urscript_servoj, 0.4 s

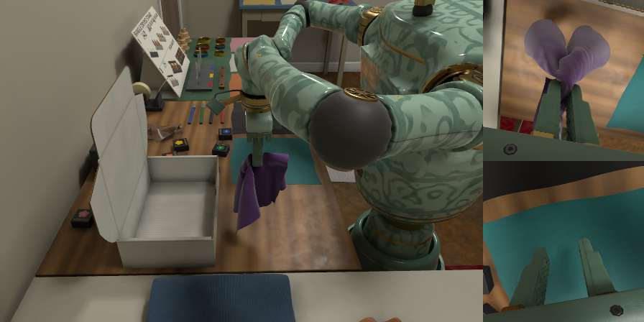R joints 97 65 -101 136 108 -98 13, 359 -252 92, 1 0 -100, -100 2 -1, 32. L joints 116 38 -99 117 134 -104 110, 431 137 206, -1 0 -100, 1 -100 0, 8. Torso joints 266. Base. Camera 470 786 648, -1 -82 -57, -100 1 0
servoj([1.6996, 1.1375, -1.7643, 2.3808, 1.8875, -1.7075, 0.2276]) # right
rq_move(182) # right
servoj([2.0291, 0.6657, -1.7198, 2.0406, 2.3416, -1.8081, 1.9228]) # left
rq_move(237) # left
set_torso([0.266])
set_base([0.000, 0.000, 0.0000])

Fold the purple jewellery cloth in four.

servoj([1.7036, 1.1385, -1.7632, 2.3845, 1.8915, -1.7102, 0.2309]) # right
servoj([1.9781, 0.6180, -1.7096, 2.0218, 2.2931, -1.7950, 1.9499]) # left
rq_move(241) # left
set_torso([0.265])
set_base([0.000, 0.000, 0.0001])
